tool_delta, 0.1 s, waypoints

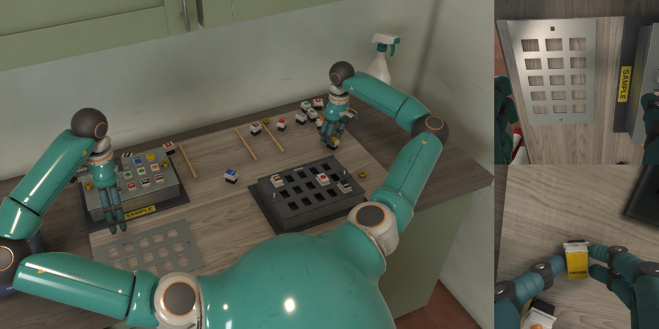R 248 920 1159, -1 100 0, -72 0 -69, 23, tips 0 -21 145, 12 20 147, -12 20 147. L -341 788 760, -1 100 0, -31 0 95, 126, tips 0 76 146, 12 -74 147, -12 -74 147. Base. Camera 1880, -2 66 75, 100 3 0

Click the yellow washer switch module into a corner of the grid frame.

R500500500500500500496t500503500i500497500m500497500 L499500500500500500499t500500500i500500500m500500500 B500500500
